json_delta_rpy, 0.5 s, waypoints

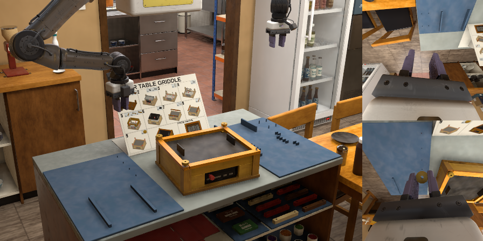R 108 -219 253, -3 0 -100, -23 97 1, 23. L 61 560 405, 1 0 -100, -19 -98 0, 36. Base. Camera 1604 -742 846, -82 43 -38, 46 89 0

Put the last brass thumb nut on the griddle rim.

{"right": {"position": {"x": -0.9, "y": 0.0, "z": 0.1}, "rotation": {"roll": -0.1, "pitch": 0.0, "yaw": 0.0}, "grip": 0.00}, "left": {"position": {"x": -0.5, "y": -0.1, "z": 0.0}, "rotation": {"roll": 0.0, "pitch": 0.1, "yaw": 0.0}}, "base": {"forward": 10.7, "left": 1.0, "turn_left": 3.0}}
